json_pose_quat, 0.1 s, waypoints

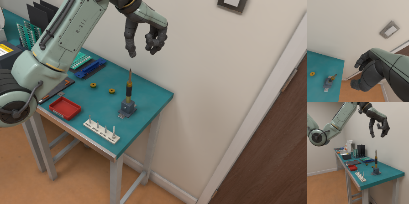R 581 -341 315, 0 0 -100, 76 -65 0, 43, tips 20 24 149, 31 86 150, 8 87 150, -13 49 80. Camera -31 -483 702, 72 10 -69, 25 -96 13
{"arm": {"position": [0.581, -0.341, 0.315], "rotation": [0.000, 0.908, 0.419, 0.000], "gripper": 0.043, "thumb": [0.020, 0.024, 0.149], "index": [0.031, 0.086, 0.150], "middle": [0.008, 0.087, 0.150], "ring": [-0.013, 0.049, 0.080]}}

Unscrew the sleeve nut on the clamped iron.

{"arm": {"position": [0.601, -0.310, 0.290], "rotation": [0.000, 0.922, 0.387, 0.000], "gripper": 0.027, "thumb": [0.020, 0.032, 0.147], "index": [0.030, 0.082, 0.149], "middle": [0.008, 0.083, 0.149], "ring": [-0.013, 0.049, 0.078]}}
